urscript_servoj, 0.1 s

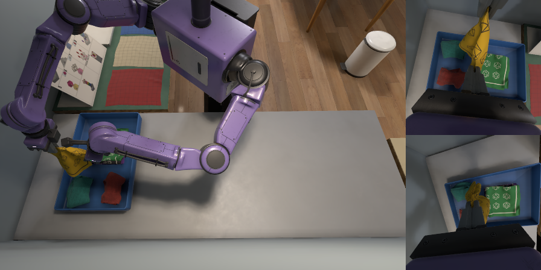R joints 118 12 48 60 -37 -83 -71, 673 -146 1061, 23 -10 -97, -74 -66 -11, 5. L joints 71 18 112 85 41 80 -13, 604 -59 1010, 37 -46 -81, -78 -63 0, 3. Torso joints 778. Base. Camera 519 434 1757, -30 -29 -91, -67 75 -1
servoj([2.0642, 0.2076, 0.8451, 1.0411, -0.6445, -1.4517, -1.2357]) # right
rq_move(242) # right
servoj([1.2355, 0.3109, 1.9582, 1.4772, 0.7070, 1.4012, -0.2204]) # left
rq_move(248) # left
set_torso([0.778])
set_base([0.000, 0.000, 0.0000])

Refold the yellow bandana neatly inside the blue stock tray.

servoj([2.1371, 0.1667, 0.7809, 1.1234, -0.7097, -1.4615, -1.1452]) # right
rq_move(255) # right
servoj([1.1139, 0.3472, 2.0054, 1.5751, 0.6364, 1.2176, -0.1247]) # left
rq_move(242) # left
set_base([0.000, 0.000, 0.0003])
